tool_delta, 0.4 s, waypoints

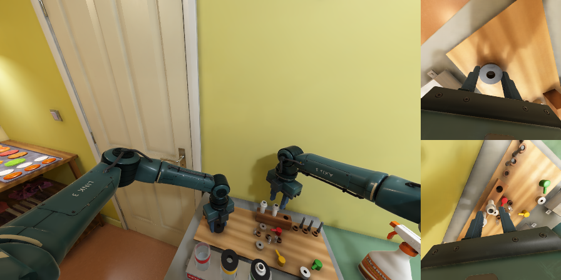R 265 452 399, 0 100 0, 45 0 -90, 35. L 31 549 368, 0 100 0, 89 -1 45, 47. Base. Camera 586, 0 42 91, 100 0 0

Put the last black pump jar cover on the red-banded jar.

R500500500 L476469419500500500495 B500500500
